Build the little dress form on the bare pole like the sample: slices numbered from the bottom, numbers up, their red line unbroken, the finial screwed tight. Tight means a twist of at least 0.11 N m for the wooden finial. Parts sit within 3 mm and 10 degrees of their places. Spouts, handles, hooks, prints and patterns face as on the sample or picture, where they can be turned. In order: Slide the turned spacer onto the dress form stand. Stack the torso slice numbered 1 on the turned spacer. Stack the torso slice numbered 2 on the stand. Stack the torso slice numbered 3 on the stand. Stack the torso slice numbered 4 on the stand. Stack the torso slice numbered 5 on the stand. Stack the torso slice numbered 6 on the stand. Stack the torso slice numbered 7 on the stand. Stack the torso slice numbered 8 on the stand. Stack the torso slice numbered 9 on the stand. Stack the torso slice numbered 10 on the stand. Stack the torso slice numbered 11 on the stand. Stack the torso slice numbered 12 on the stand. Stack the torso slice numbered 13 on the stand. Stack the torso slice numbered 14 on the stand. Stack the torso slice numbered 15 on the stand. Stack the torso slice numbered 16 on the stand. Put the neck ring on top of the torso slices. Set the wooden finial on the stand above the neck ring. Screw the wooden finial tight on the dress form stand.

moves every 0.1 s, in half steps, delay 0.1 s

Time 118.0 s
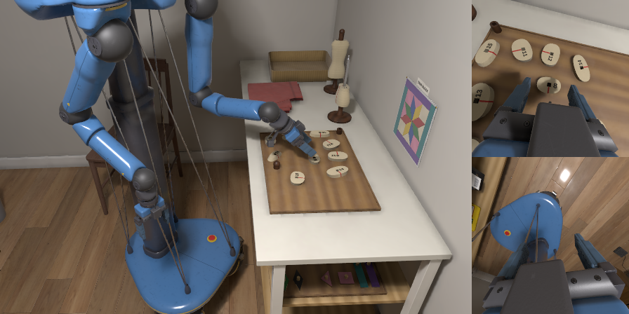C535 R419750491500600500430500429094e364644523 L567704549571571503504500400076e460667592

L509508501
L518518501500498500497
L526526500
L530530499500498500500
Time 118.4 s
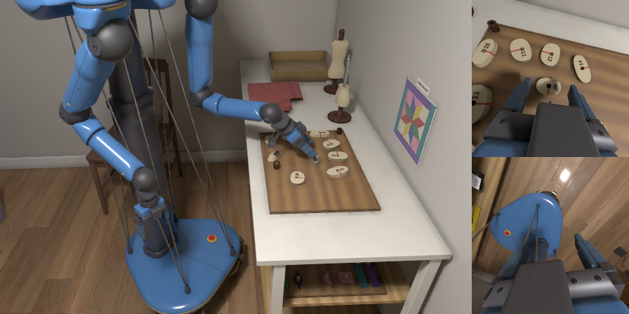C535 R419750491500600500430500429094e364644523 L569706549571571503505500400076e461667591

L522532500500498500497
L511530500
L503526501500500500497
L498518501
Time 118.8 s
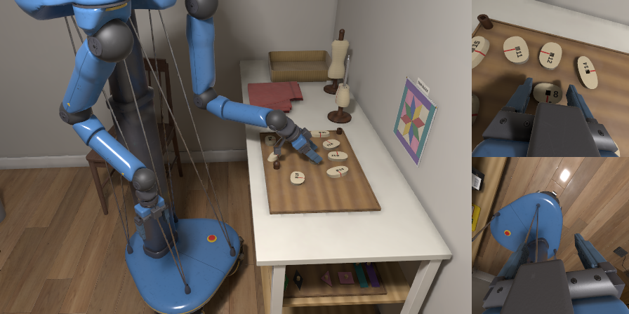C535 R419750491500600500430500429094e364644523 L574713549571571504506500400070e464667589

L498508501500500500497
L500502500
L500500500500500500497
L500500500
